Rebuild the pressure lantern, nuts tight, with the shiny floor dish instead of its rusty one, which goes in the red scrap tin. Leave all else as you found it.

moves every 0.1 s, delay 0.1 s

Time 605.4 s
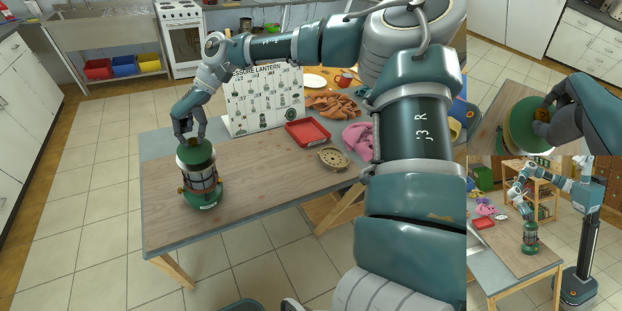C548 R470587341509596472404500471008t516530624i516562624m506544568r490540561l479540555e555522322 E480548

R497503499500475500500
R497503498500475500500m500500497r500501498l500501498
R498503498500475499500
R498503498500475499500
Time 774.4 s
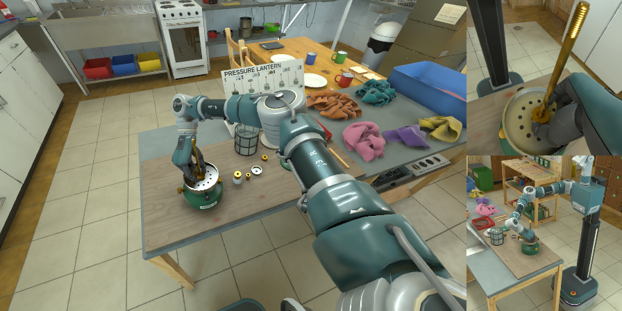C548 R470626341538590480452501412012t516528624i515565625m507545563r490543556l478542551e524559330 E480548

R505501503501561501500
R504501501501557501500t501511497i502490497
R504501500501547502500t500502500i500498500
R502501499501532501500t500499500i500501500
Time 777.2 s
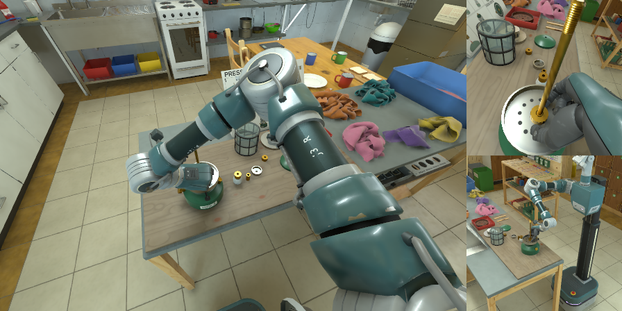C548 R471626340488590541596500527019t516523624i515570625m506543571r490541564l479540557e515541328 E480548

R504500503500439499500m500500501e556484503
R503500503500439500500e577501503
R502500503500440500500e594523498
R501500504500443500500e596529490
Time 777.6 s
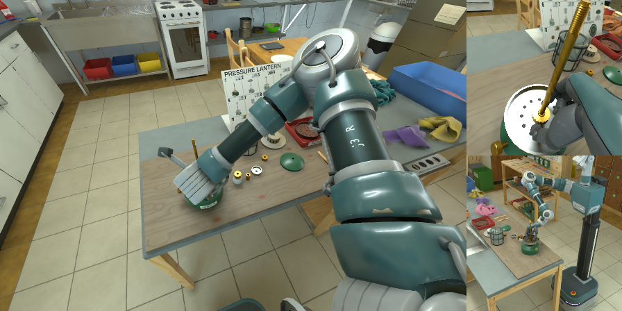C548 R471626340462591517542501591019t516523624i515571625m506543572r490541564l478539558e538535329 E480548

R500501506501446500500t499503500i500496500e585530482
R499501506501453500500t500507499i501492499e564527480
R500501505501462500500t500511498i501488498m500500497r500500498l501501498e540519484
R499500503500476501500t500512498i502487497r500500497e520510491
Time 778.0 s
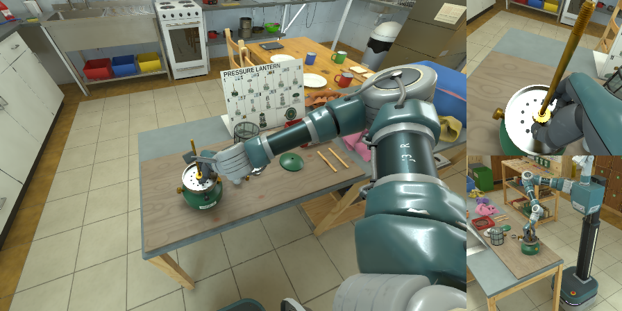C548 R470626341461591488471500596013t516527623i515567625m506543572r490541564l478539558e569545324 E480548

Rm500500497l501501497
Rm500500497r500500497
Rt500508498i501491498m500500497r500500497l500500498
Rt500509498i501490498m500500497l500500498
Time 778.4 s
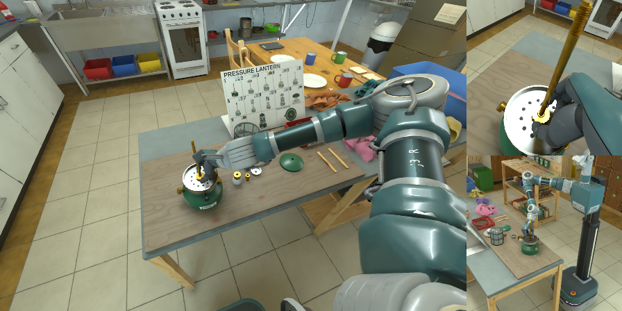C548 R470627341462591482457500590011t516528624i516566625m506543569r490541561l479540555e574548322 E480548

Rt500510498m500500497r500501497l500501498
Rm500500497l500501498
R500501499500508500500m500501498r500501498l500501498
R500501498500519500500
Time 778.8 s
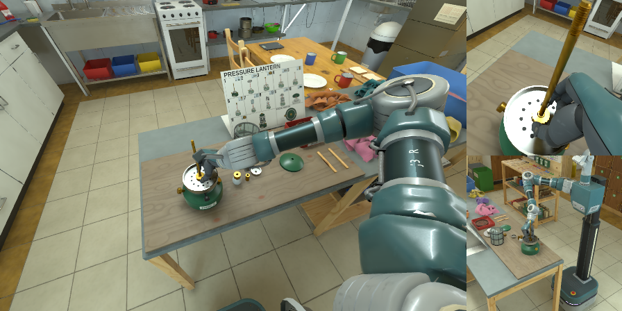C548 R470627341462591482458500591011t516528624i515565625m506543564r490541558l478541552e575548322 E480548

R500501496500533500500m500501499r499501499l500501499
R500501495500545500500e468519515
R499501494501553500500
R498501493501556500500
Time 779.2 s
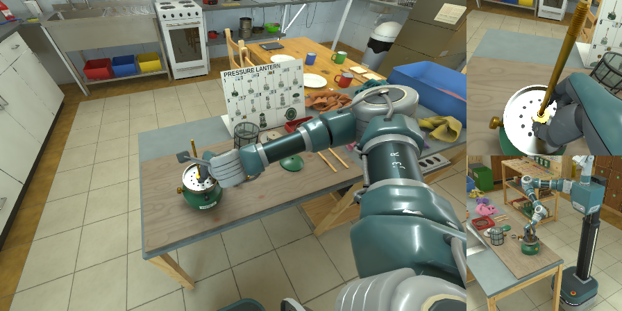C548 R470626341458591502507501600012t515528624i515565625m506545563r490542556l478542551e569554325 E480548

R497501493500557500500e428517516
R497501493500557500500e423499511
R496501493500557499500e422483505
R496501494500557499500
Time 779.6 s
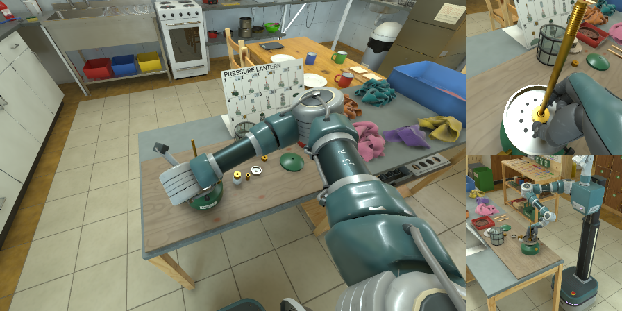C548 R471626340471590532576501565011t515529624i516566625m506545563r490542556l478542551e542559331 E480548

R495501495500557499500
R496501495499557500500t502509498i501489497r500501499
R495501497499557500500
R495501498500557500500
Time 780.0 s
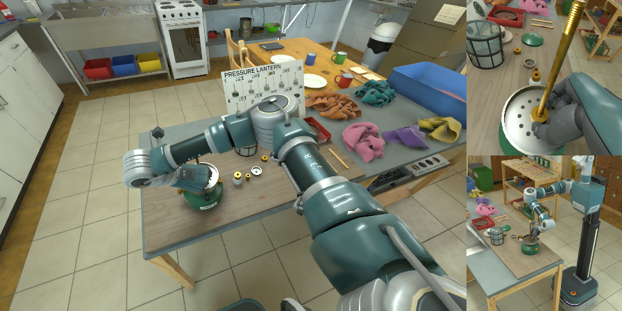C548 R470627339499591542600501501011t516529624i516565625m506545563r490542556l478542551e520562330 E480548

R495501500500556500500
R496501501500556501500e477481494
R497501502499556501500e484485496
R498501504500557501500
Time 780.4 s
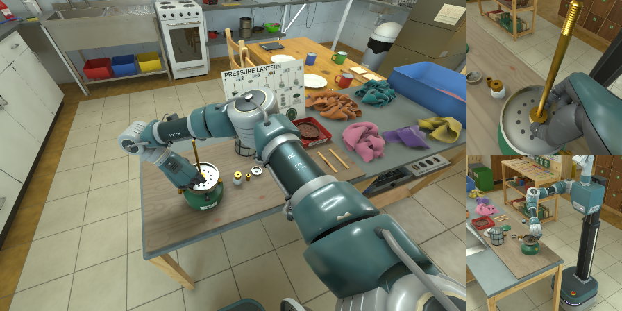C548 R470626339533590528564501423012t517527624i515564625m506545563r490543556l478542551e509557327 E480548

R500501504499557501500
R501501504500557501500
R502501503500550501500
R502502502499539500500
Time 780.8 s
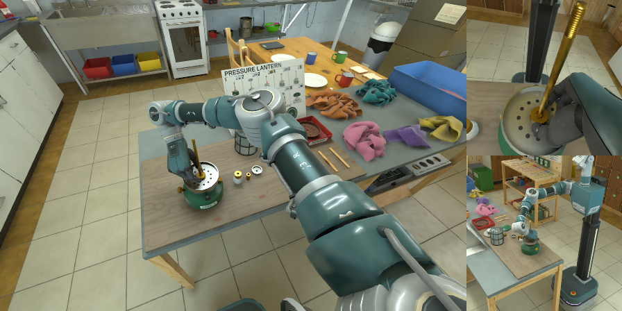C548 R469625340542591496489501401012t515527624i515564625m506545563r490543556l478542551e513558328 E480548

R502502500499524500500
R502502499499511500500t504511497i501492497
hold
hold
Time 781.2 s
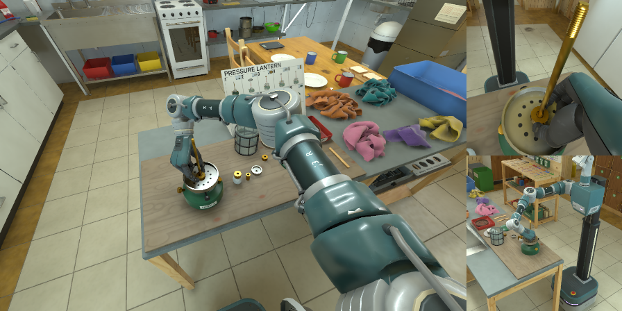C548 R469625341539591484461500408012t514528624i515565625m506545563r490543556l478542551e521559330 E480548

R501501497500501500500
R501501498500508500500
R502501499500518500500
R503502500500529501500
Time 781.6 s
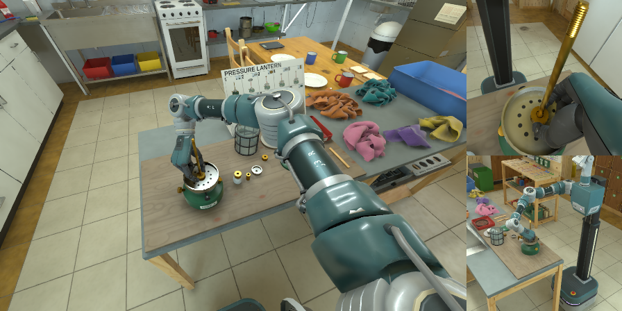C548 R469625341538591481454501411012t515528624i515565624m506545563r490543556l478542551e523559330 E480548

R503501501500537501500
R503501500499534501500
R502501500499526500500
R501501499500514500500
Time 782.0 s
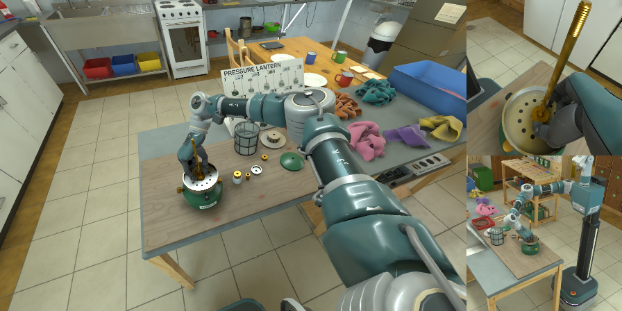C548 R469625341525591467420500440011t515529623i515566625m506545563r490543556l478542551e538559331 E480548

R500501498500506500500t505509498
hold
hold
R501501498500508501500e510496499
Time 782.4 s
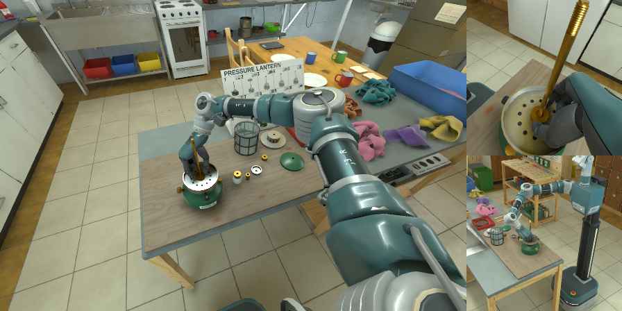C548 R469625341523591464415500447012t516528624i515565624m506545563r490543556l478542551e542559331 E480548

R502501498500518501500
R503501499500530500500
R504501499500536500500
R503501498500534500500
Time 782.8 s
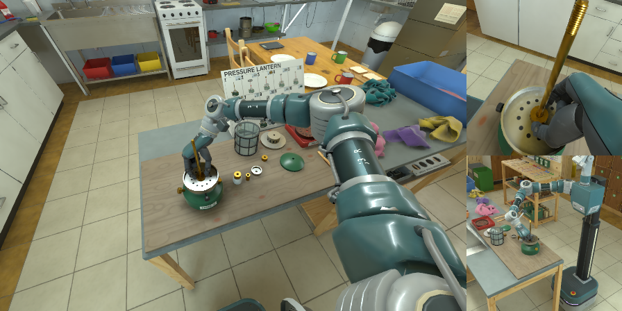C548 R470626341511590459403500474012t516528624i515565624m506545563r490543556l478542551e550557330 E480548

R502501497500526501500
R500501498500515501500
hold
R499501497
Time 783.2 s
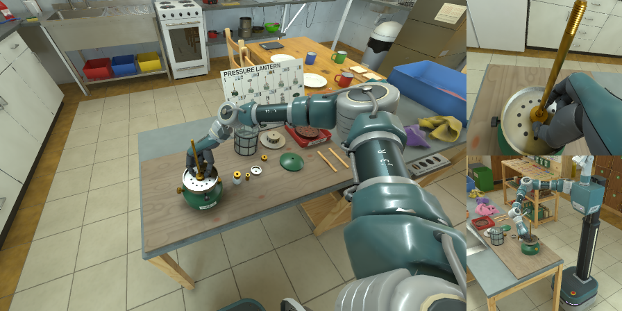C548 R470626342498590457400500505011t515529623i515566624m506545563r490543556l478542551e562555327 E480548

hold
Rt503508498i501494499
Rt501503500i500498500
R499500496501498500500t500499500i500501500
R499499496501491500500t500498500i500501500
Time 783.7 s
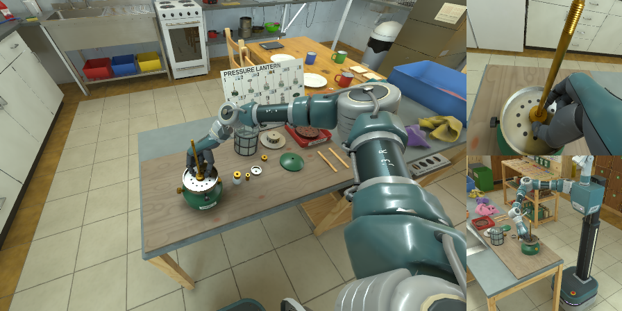C548 R470626342497591458400500505012t516528624i515566625m506545563r490543556l478542551e562555327 E480548

R498499496500481499500t500498500i500502500
R497499497500470499500t500498500i500502500
R496499498500461500500
R496499497500457500500t500497500m500500502r500499501l500499501
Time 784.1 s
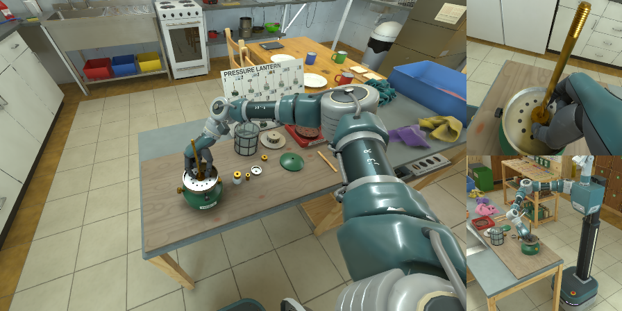C548 R470626341511591459403500474016t516526624i515568625m506545563r490543556l478542551e555556329 E480548

R496499496500457500500t500497500i500502500m500499506r500499502l500500503
R497499496500464499500r500498506l501498505
R498499496500473499500t500498501i500502501m500500506r500499504l500499503
R500499497501485499500m500500505l501497504
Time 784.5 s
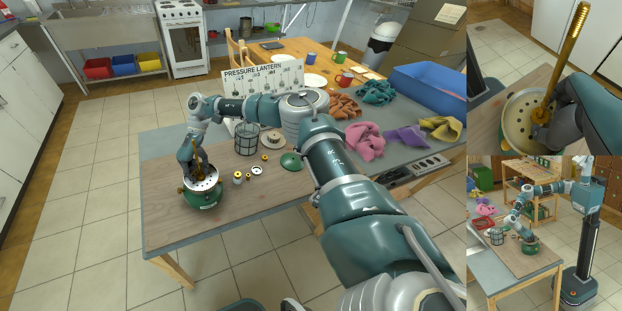C548 R470626341529591469428499431019t515523624i515570625m506544568r490542558l478541554e535560331 E480548

Ri500501500m500500505r500500502
Rm500500502l501499503
Rm500500502r500500502
Rr500500502
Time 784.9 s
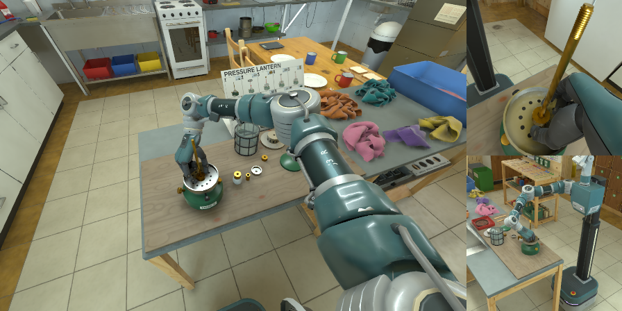C548 R470626341533591474438500422021t515522625i515572625m507544573r490541563l479539558e531560331 E480548

Rr500500502l500500501
R498499499r500500502
hold
hold
Rr500499501
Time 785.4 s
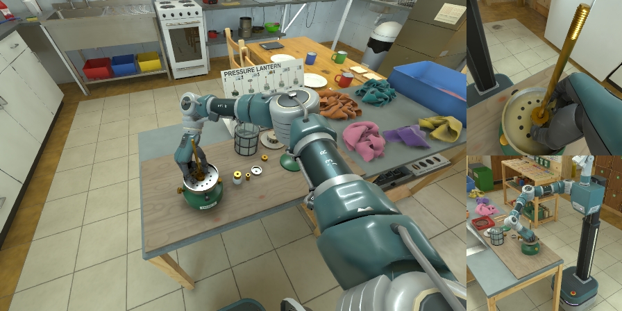C548 R469625341533591474437500422021t515522625i515572625m507543574r490541565l478539559e530560331 E480548

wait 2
R500500497
R501500496t500504500i500498501
Rt500506500i500496501
R500499498i500495500
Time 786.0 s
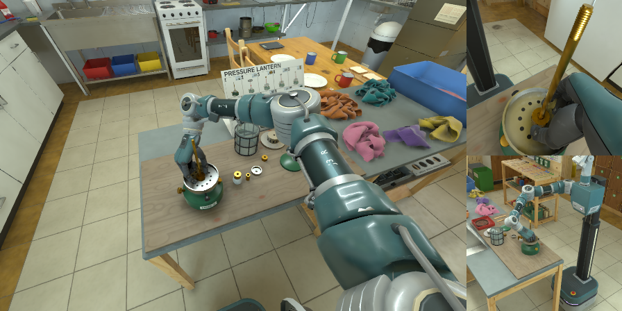C548 R470626340533591474437500422019t515523625i515572626m507543574r490540566l478539559e531560331 E480548

Rt499502500i500493500
Rt500506498i501493498
Rt501515496i502486496m500500497r500500498l501501498
R499500498500501500500t502523493i503480493r500500497
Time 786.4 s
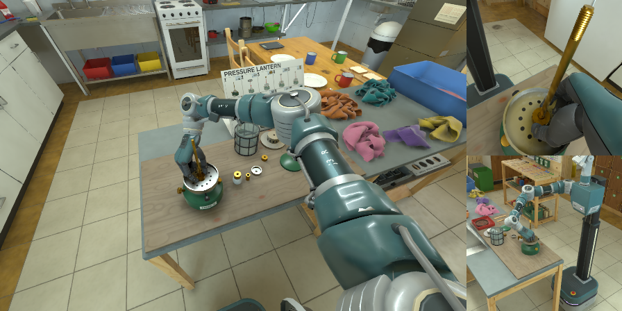C548 R470626340533591474437500422013t515526624i515565625m507543574r490540566l478539559e531559331 E480548

R499499498499506500500t502524492i503480492m500500497l501501497
R500499499500511501500t502525491i503480492m500500497r500500497
R500500499500514501500t503527491i504479492m500500497r500500497l501500498
R500500499500514500500t504526491m500500497l500500498
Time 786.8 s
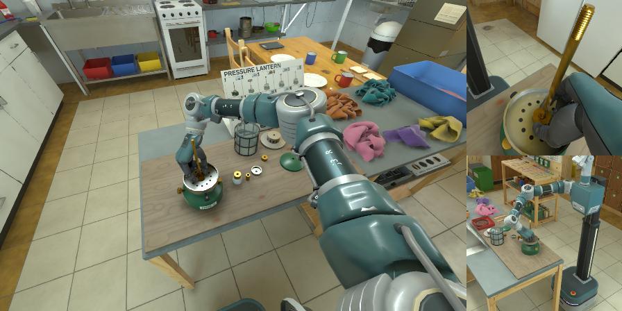C548 R470626340530591471430500429011t514528624i515563625m507544570r490540562l479540556e534560331 E480548

R499501499500514500500m500500497r500500497l500500498
R499501499500514500500
R500501498500515501500t507524492m500500497r500501497l500501498
R500502498499515501500
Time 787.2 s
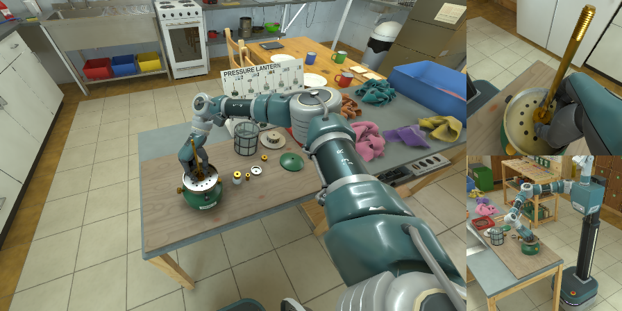C548 R470626340524591466418501443010t512529624i517564625m507544567r490540559l479540554e540559331 E480548

R499502498499515501500t509523492m500500497r500501498l500501498
R499503498499514500500
R500503498500515500500t510523493i501479492m500501498r500501499l500501499
R500503498500515500500
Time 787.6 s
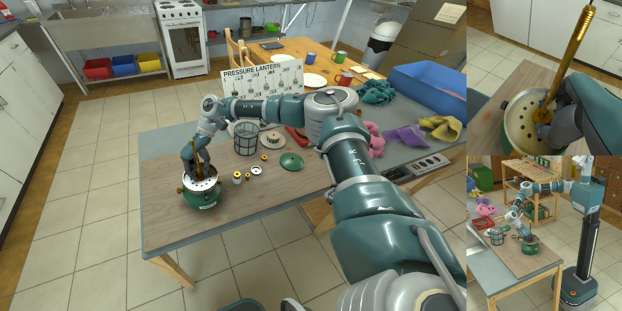C548 R469625340517591461408500460010t510529623i518564625m507544563r490541557l478541552e547558330 E480548

R500503498499515501500t512524493r500501499l500501499
R499504498499514501500
R499504498499510501500t514523493i502481493r499501499
R499504498t515522493i502482493
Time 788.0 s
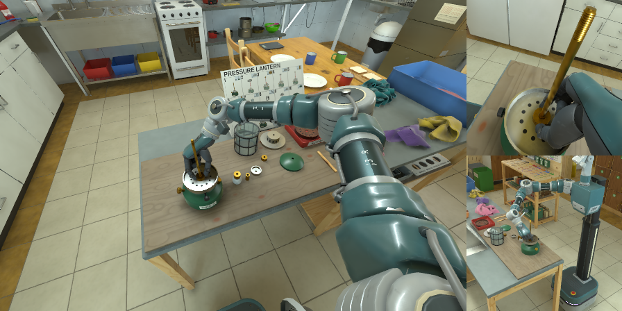C548 R469625340509591459402500478011t509528623i516564625m507545563r490542556l478542551e554558329 E480548

Rt516522494i502482494
Rr500501500
R499504498500502500500t517523493i502481493
R499504498500506500500
R500504498500510501500
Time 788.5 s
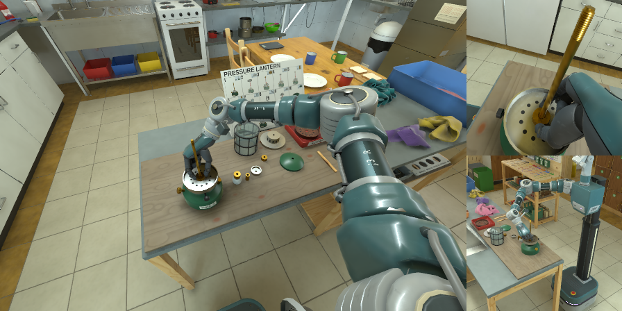C548 R469625341509591459402500480011t510528623i517564625m507545563r490543556l478542551e555557329 E480548

R500504498499512501500
R500504498499512500500
R500504495499508500500
Rt512524492
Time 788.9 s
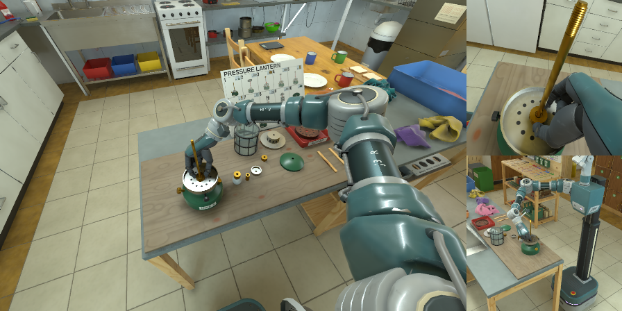C548 R469626341503591458400500493011t514528624i516563625m507545563r490543556l478542551e559556327 E480548

Rt513524492
hold
hold
hold
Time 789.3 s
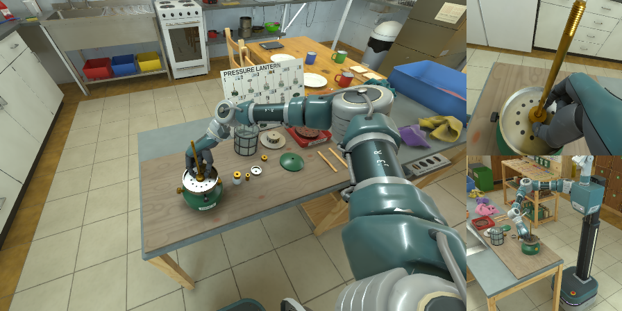C548 R469626341501591458400500496011t515528624i516563625m507545563r490543556l478542551e560556327 E480548

Rt506512497i500491497
Rt499500500i500501500
Rt500499500
Rt501499500i501502500
Rt502499500i500502500
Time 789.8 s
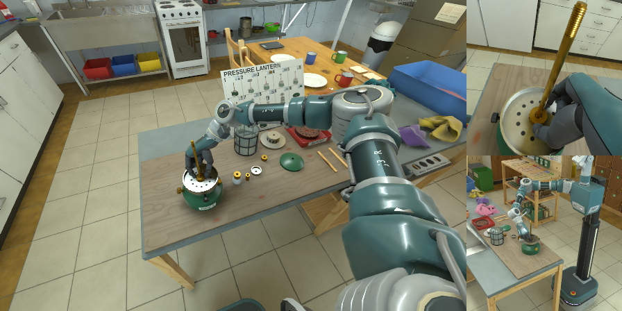C548 R469626341501591458400500496013t513526624i516564625m507545563r490543556l478542551e560556327 E480548

Rt502498500i500503500
Rt503498500
hold
R500503496500494500500t504492501i500506500m500499504r500499502l500499501
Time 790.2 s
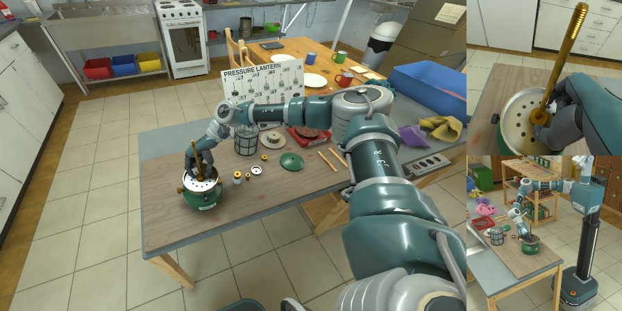C548 R469626341501591458400500496016t512525623i516567625m507545563r490543556l478542551e561556327 E480548

R499502495500482500500t505486501i500511500m500499506r500500504l501497503
R498501496500467499500t504485501i499510500m500500506r500499504l501498506
R496499497500453499500t501488501m500500506r500498506l501499504
R495498497500444499500t499495500i499503500m499500506r500498505l500500502
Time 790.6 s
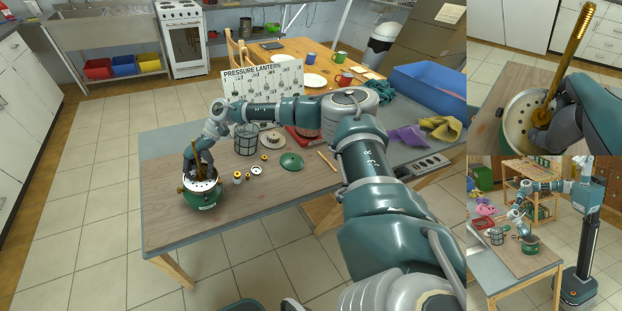C548 R469626340511591460404500473031t517514624i516577625m507544568r490542559l478540554e553558330 E480548

R496497494500440500500t498503500r500500503l500500502
R497496493500439499500t498505500i500501501r500500502e427500496
R498496492500439499500t498505500m500500501r500500502e437495491
R499496492501439499500l500500502e447492491
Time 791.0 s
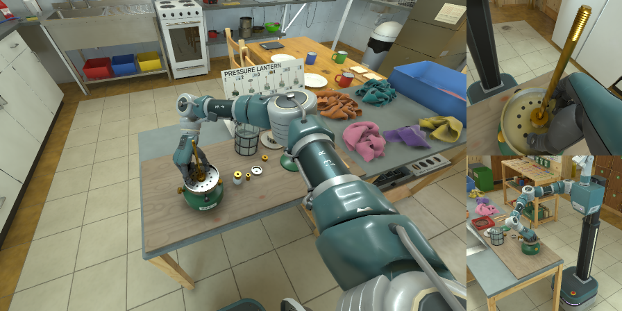C548 R469625339534591476444499417036t516510624i515579625m506544574r490541564l478540557e526560330 E480548

R500496492501440499500e462489491
R501497493501440498500t500501500e473485492
R502496494500439499500l501500501
R503497494500439499500
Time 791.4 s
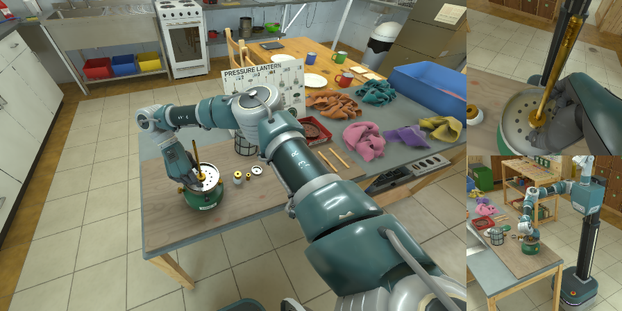C548 R470624338538591515535501406032t515514624i515580626m506543574r490541566l478540559e510555327 E480548

R503497495501440499500
R504497497501441499500
R505496498501441499500
R505496499500441499500
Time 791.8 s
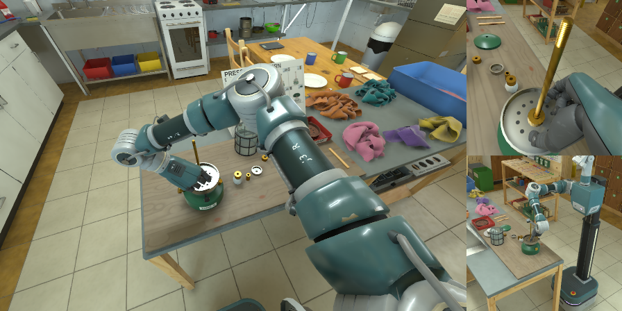C548 R470623338514591540594501466032t515514624i515579626m506543574r490541566l479540559e511546327 E480548

R504497500500441499500
R504497502500441499500
R504497503501441500500e544472499
R503497502500447500500e553484500
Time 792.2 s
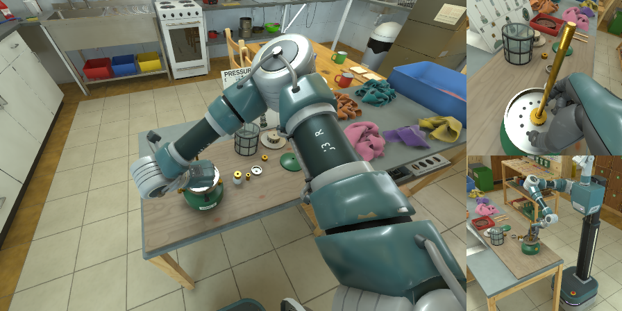C548 R471622339480591537588500548032t515514624i515579626m506543574r490541566l479540559e522535328 E480548

R502497501500458500500e552498500
R506496499500473500500e545505499
R514494494501488500500e539508499
R521491488e536507498
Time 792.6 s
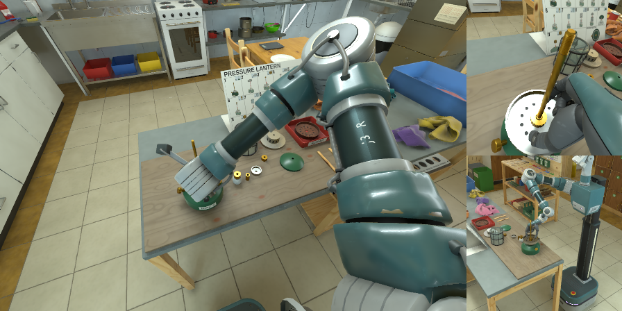C548 R471621339463591519547500588032t515514624i515579626m506543574r490541566l479540559e542531328 E480548

R526488486
R524488491500500500500t500498500i500502500
R518491500500498500500e532500492
R518501510500494500500e542515490
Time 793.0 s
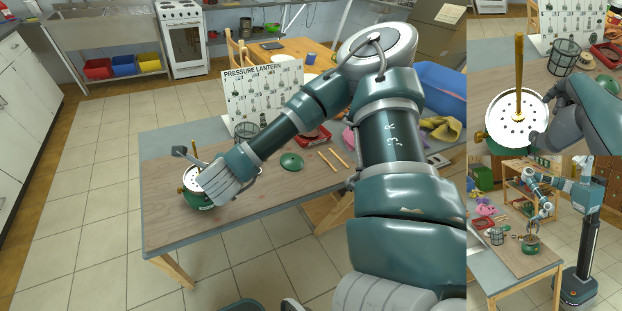C548 R480617335461591518542500591032t515514624i515579626m506543574r490541566l479540559e555532326 E480548

R525514519500490500500e559533484
R535525527500487500500e574545473
R543531533500485500500e576549461
R547534536500483500500e567545454
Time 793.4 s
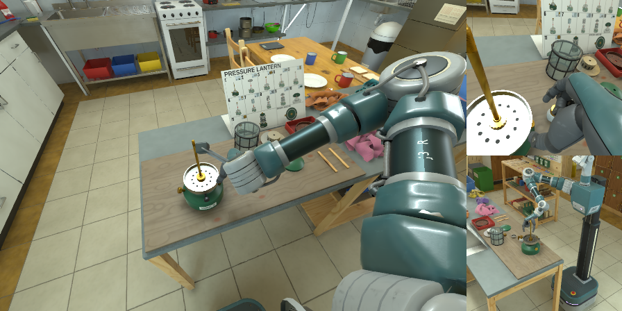C548 R491621342459591512529501596035t515513624i515581626m506543574r490541566l479540559e577542320 E480548

R548535537501482500500
R545532535501482500500
R540529532501484500500
R532523526501488500500
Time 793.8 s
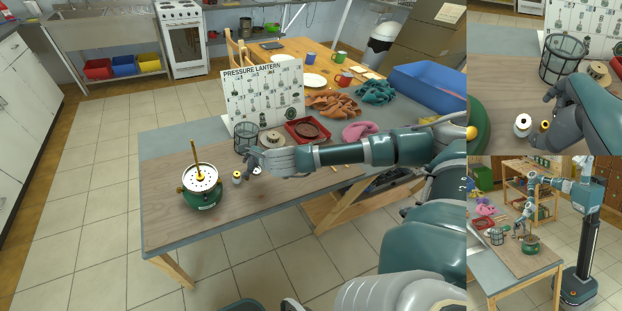C548 R509635356458591502505501600035t515513624i515581626m506543574r490541566l479540560e598554304 E480548

R523517518501492500500
R513509511500495500500
R506503504
hold
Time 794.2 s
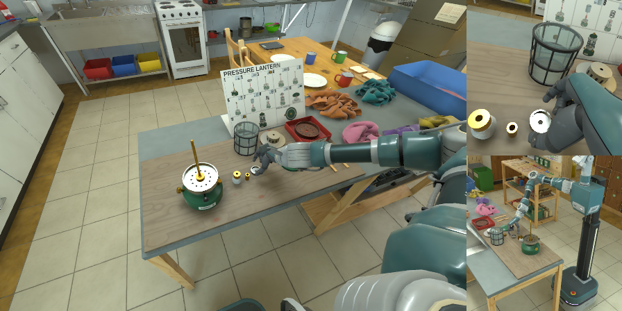C548 R520643365458591496491500600035t515513624i515581626m506543574r490541566l479540560e600555302 E480548

R499499499501500500500
R499499499
hold
hold
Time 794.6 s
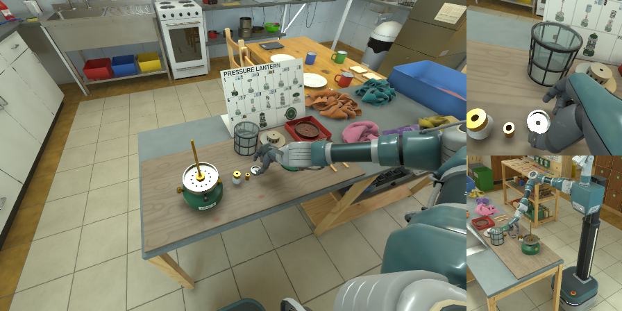C548 R520643365458591496491500600035t515513624i515581626m506543574r490541566l479540560e600555302 E480548

R500507499
R501514499t500503500i500497500e498511501
R500517499t500509500i500492500e498515501
R500514499t500504500i500494500e499513500
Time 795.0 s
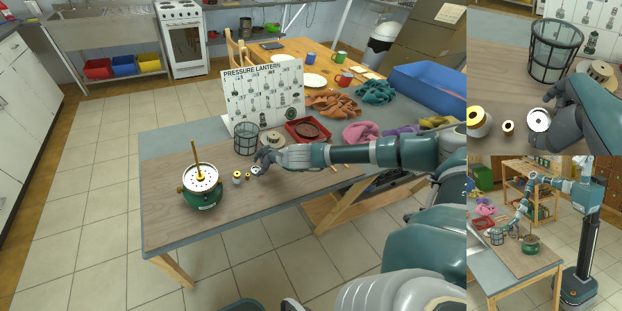C548 R520646365458591496491500600034t515513624i515581626m506543574r490541566l479540560e600557302 E480548

R499508498500500500500t501507499i501493499m500500499r500500499l500500499
Rt501515497i501486497m500500497r500500497l500500498
Rt501523495i502479495l500500497
R499502500t501524495i502480495m500500497r500500497
